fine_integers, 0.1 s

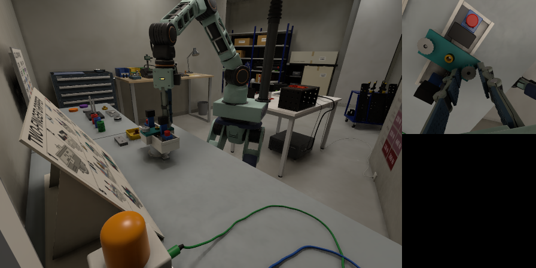R 530 -95 128, 0 0 -100, -91 -41 0, 35. Base. Camera 1062 319 349, -82 -42 -38, -46 89 1
53017,-9473,12776,26396,-16990,29,3463,0,0,0

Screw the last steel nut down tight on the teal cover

53017,-9473,12776,29689,-10378,-69,3466,-16,-17,0
